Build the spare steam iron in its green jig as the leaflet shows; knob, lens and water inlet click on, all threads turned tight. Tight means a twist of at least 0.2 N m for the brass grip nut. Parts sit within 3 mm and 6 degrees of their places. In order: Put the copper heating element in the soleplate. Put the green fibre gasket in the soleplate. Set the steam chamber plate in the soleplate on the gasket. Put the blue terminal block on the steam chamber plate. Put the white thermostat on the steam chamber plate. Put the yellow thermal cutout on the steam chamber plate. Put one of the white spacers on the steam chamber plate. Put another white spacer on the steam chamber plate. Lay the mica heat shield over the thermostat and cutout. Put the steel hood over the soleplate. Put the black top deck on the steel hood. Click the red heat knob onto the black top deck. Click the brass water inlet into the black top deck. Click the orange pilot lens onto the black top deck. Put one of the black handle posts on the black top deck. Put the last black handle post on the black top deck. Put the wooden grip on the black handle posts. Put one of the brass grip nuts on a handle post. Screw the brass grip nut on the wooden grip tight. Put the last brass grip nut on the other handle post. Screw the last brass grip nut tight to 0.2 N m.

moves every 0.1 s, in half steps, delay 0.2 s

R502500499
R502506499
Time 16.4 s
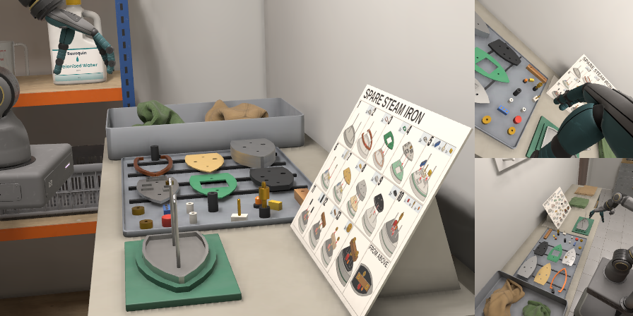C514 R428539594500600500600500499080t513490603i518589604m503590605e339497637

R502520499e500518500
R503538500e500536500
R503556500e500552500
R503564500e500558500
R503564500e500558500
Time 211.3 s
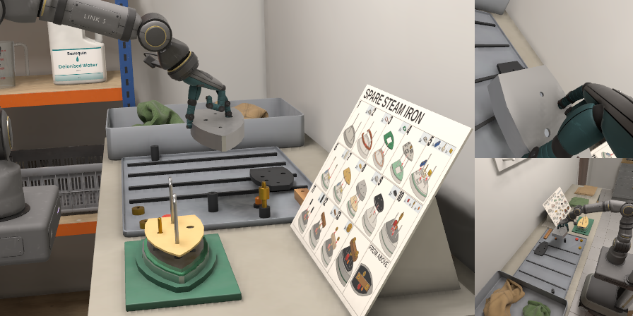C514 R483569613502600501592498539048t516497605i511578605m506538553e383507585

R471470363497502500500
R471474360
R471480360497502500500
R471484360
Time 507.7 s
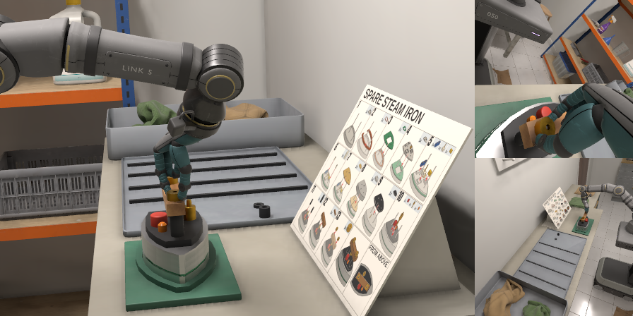C514 R474579523500600500432500574010t513522604i513554605m506536561e416522502

Ri502488496
R500500500500506500500m500500497
R500500500500512500500
R499498498500522500500
R499498498500532500500m500500497
R499500498500552500500
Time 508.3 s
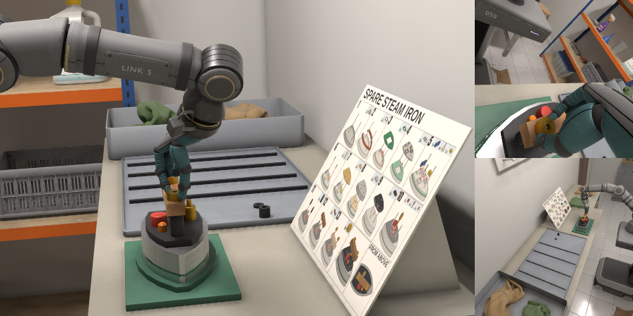C514 R474579523500600500435500576010t513523604i514554605m506536556e416521501

R500500500500572500500
R500498500500600500500
R500498500500622500500t503512497m500501499
R499498498500636500500
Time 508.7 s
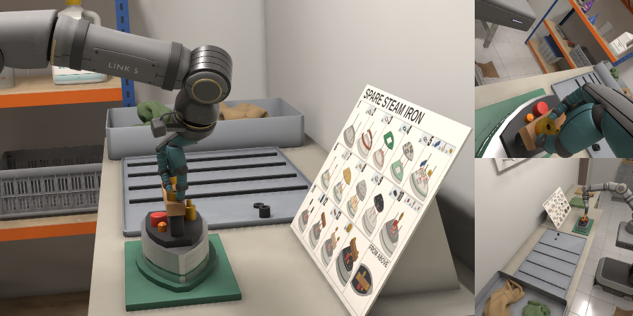C514 R474579523500600500454500589010t512523604i514554605m506536554e412517498

R499500498502642499500
R499500498502636499500
R499500498502628499500
R499500498500610500500
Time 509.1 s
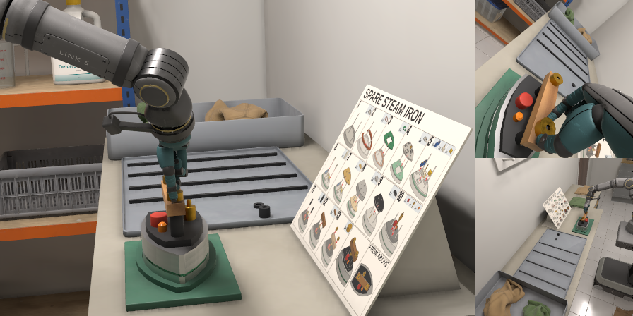C514 R474579523500600500530500595011t512522604i514554605m506537553e395500498

R499500498500596500500t505513497i501489497
R499498498500578500500
R497498500502566499500
R498498501502554499500
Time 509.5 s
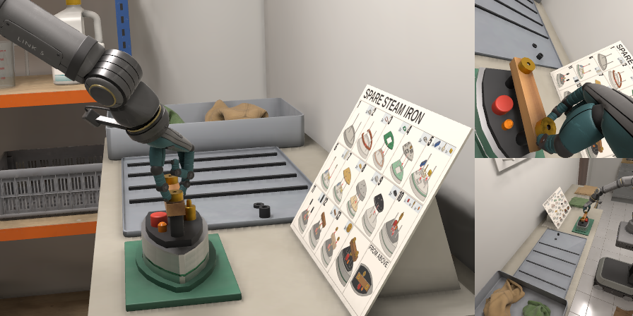C514 R474579523500600500575500566010t512523604i514554605m506537553e388494504

R498500501500548500500
R500500503498546501500t502510497
R500500503498544501500
R500500503500544500500
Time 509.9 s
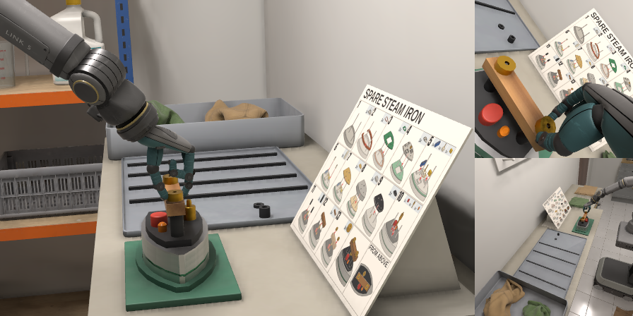C514 R474579523500600500593500536010t514524604i513556605m506537553e384491511

R500500503500544500500
R500500503500546500500
R500500503498548501500
R500500503498554501500
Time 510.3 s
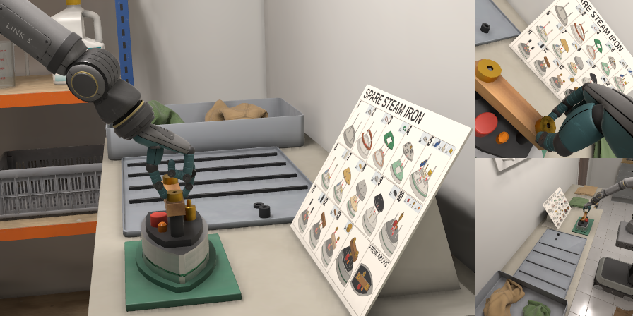C514 R474579523500600501599500512010t514524604i513556605m506537553e382489517

R500500503498560501500
R500500503498570501500
R500500503497582500500
R501498502497596500500
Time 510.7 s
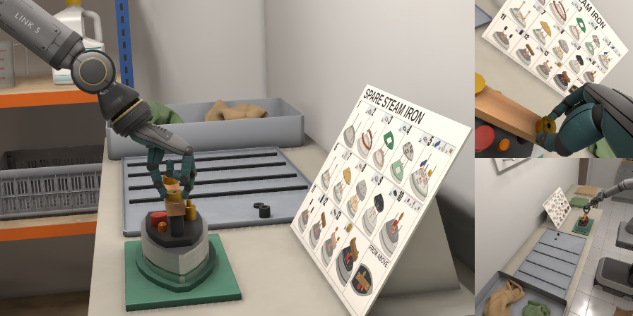C514 R473579523500600501599501483010t513524604i513556605m506537553e382489524

R501498502494608499500
R503498500496622501500
R501498502496634501500
R501498502496642501500
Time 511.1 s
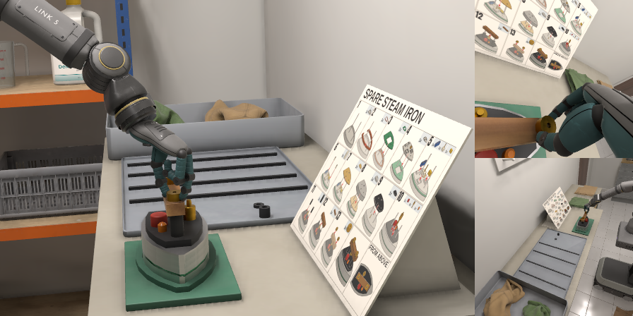C514 R473579523500600502574501433010t514524604i513556605m506537553e386493537

R501500502497644500500
R502500503498644501500
R502500503498644501500
R502500503500644503500
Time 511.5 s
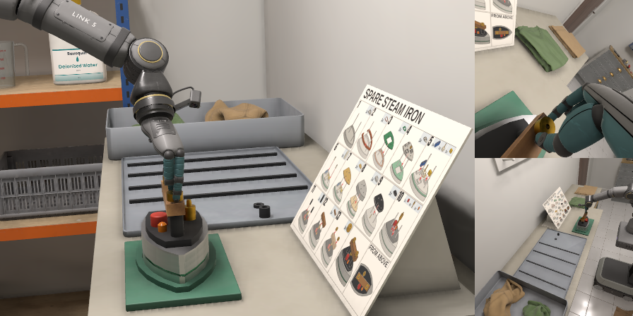C514 R473579523501600500507500400011t514523604i513554605m506537553e398504547

R500500503500642503500
R500500503501630502500
R501500502501614502500
R501498502501588502500
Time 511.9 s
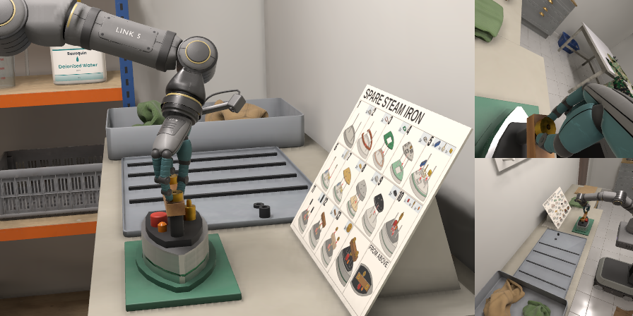C514 R473579523501600500435500424010t512523604i513554605m506537553e413519545

R501498502501564502500
R500498500501538502500
hold
Rt505512497
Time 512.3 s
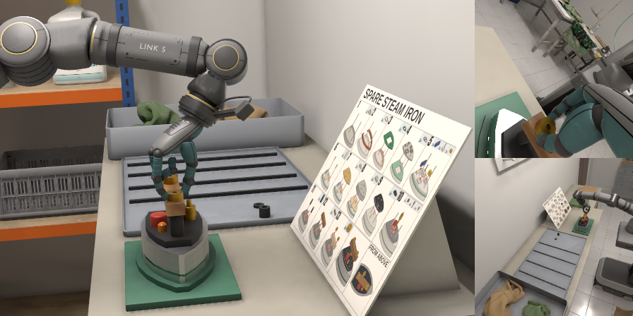C514 R473579523501600500408501461010t512523604i514555605m506537553e418526539

hold
hold
R500498500500494500500t503509498i500491497
R500498500500488500500t501503499i500497499
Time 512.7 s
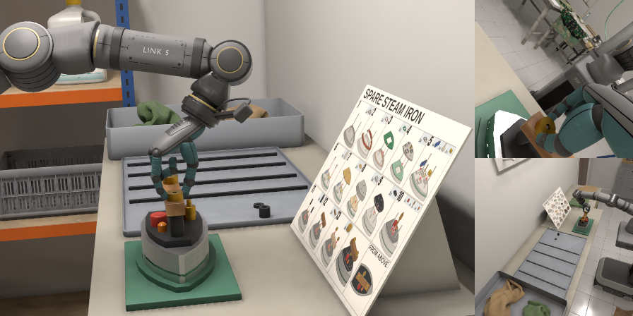C514 R473579523500600500405500468010t513523604i514555605m506537553e419527537

R500498500500474500500t499500500i500501500
R500498500500462500500t500499500i501501500
R500498500500440500500t500498500i501501500
R500498500500418500500t500497500i500502500
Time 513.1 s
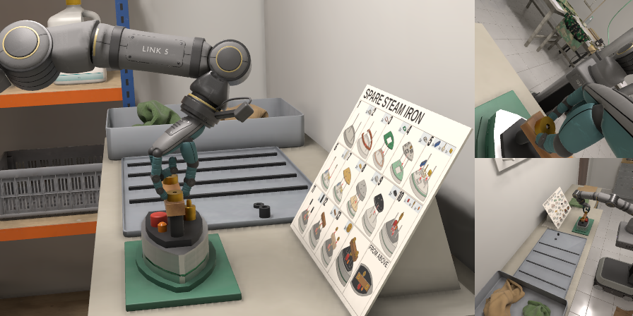C514 R474579523500600500408500461012t513522604i513556605m506537553e418526539

R500498500500392500500t500496500i500503500
R499498498498372501500t500497500i500503500
R499498498498358501500
R499498498498350501500m500499502
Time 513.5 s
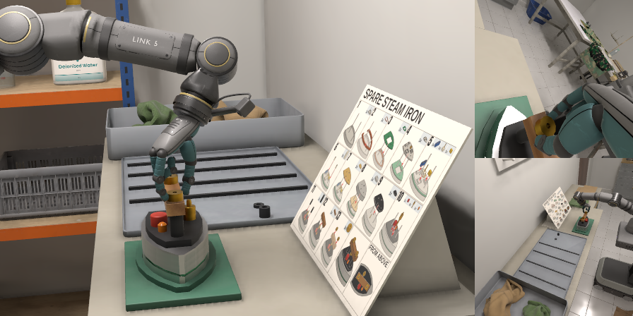C514 R474579523501600500428501430016t513519604i513559605m506537553e413520544

R499498498500348500500m500500505
R500500500500350500500i499501500m500500506
R498500501500362500500m500500505
R500502503499380498500m500500504
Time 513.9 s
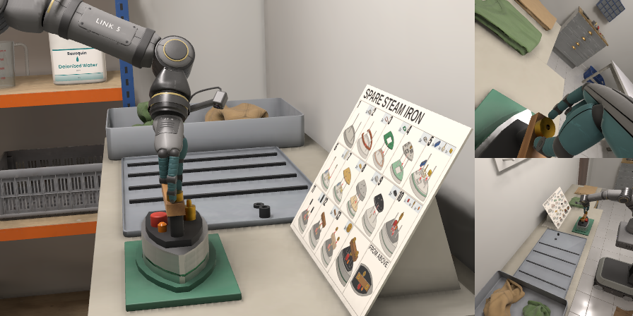C514 R474579523500600500509500400018t513518604i514561605m506537556e394501546

R500500503499406498500m500500503
R500500503499432498500
R500500500500460500500
hold
